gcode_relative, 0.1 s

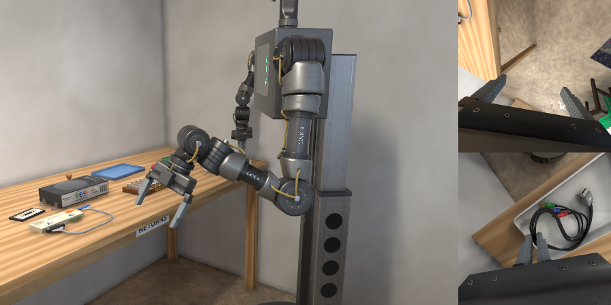R 112 -651 80, 0 0 -100, 84 54 0, 10. L 467 362 155, 47 13 -87, -77 54 -33, 110. Base. Camera 370 1280 520, -10 -97 -22, -100 10 1

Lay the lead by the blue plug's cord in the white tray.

T1 G91 G1 X1.1 Y3.6 Z-14.0 A-0.1 B0.2 C-1.9 S6.7
